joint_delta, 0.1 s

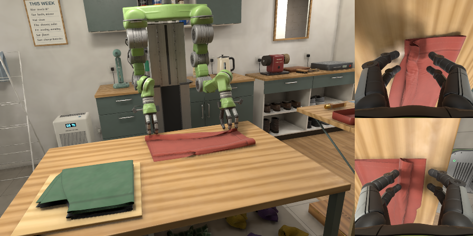R joints -2 -52 52 103 147 102 -30, 371 -189 39, 31 0 -95, -95 -2 -31, 61, tips 18 -38 147, 18 38 147, -18 39 147, -18 -38 147. L joints 2 -24 38 98 144 113 -39, 462 208 45, 32 0 -95, 95 0 32, 60, tips 18 38 147, 18 -38 147, -18 -38 147, -18 38 146. Torso joints 730. Base. Camera 1549 -278 488, -93 18 -31, 21 98 -7

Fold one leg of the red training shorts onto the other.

R503494515496487534482499t500500500i500500500m500500500r500499500 L499499516492477540479501t500501500i500499500m500500500r500500500 B500500500
